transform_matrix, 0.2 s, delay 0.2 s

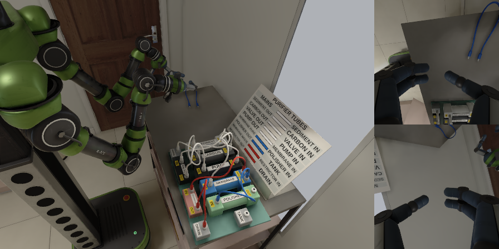R 579 3 1246, 72 59 -36, -57 80 18, 27, tips 0 -23 130, 12 21 131, -12 21 131. L 553 328 1062, 2 0 -100, 97 -26 1, 27, tips 0 23 129, 12 -21 130, -12 -21 130. Base. Camera 249 -732 1757, 29 65 -70, 91 -40 1
right matrix: -0.392 -0.567 0.725 0.579 -0.074 0.804 0.590 0.003 -0.917 0.177 -0.357 1.246; gripper: 0.027; thumb: 0.000 -0.023 0.130; index: 0.012 0.021 0.131; middle: -0.012 0.021 0.131
left matrix: 0.260 0.965 0.016 0.553 0.965 -0.261 0.003 0.328 0.007 0.014 -1.000 1.062; gripper: 0.027; thumb: 0.000 0.023 0.129; index: 0.012 -0.021 0.130; middle: -0.012 -0.021 0.130
base: 0.000 0.000 0.000

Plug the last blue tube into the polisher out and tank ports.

right matrix: -0.481 -0.595 0.644 0.588 -0.155 0.780 0.606 0.016 -0.863 0.192 -0.467 1.195; gripper: 0.026
left matrix: 0.268 0.963 0.018 0.593 0.963 -0.268 -0.005 0.311 0.000 0.018 -1.000 1.041; gripper: 0.026; index: 0.012 -0.022 0.131
